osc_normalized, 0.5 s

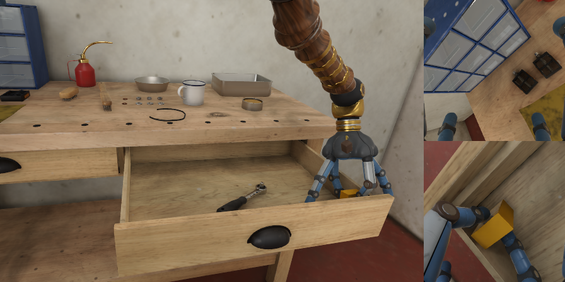R 651 -402 51, -29 -30 -91, 64 65 -41, 24, tips 0 -22 178, 127 0 172, 0 22 179, -125 0 172. L 304 692 464, 54 52 -66, 70 -72 0, 195, tips 0 110 179, 110 0 179, 0 -110 179, -110 0 179. Camera -55 -355 452, 80 44 -41, 51 -86 7

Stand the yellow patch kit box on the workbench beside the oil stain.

[0.021, 0.087, 0.253, 0.000, 0.000, 0.000, 0.91, 0.000, 0.000, 0.000, -0.039, 0.000, 0.014, 0.000, 0.000, 0.000, 0.039, 0.000, 0.020, 0.000, 0.000, 0.000, 0.000, 0.000, 0.000, -1.00, 0.000, 0.000, 0.000, 0.000, 0.000, 0.000, 0.000, 0.000, 0.000, 0.000, 0.000, 0.000]
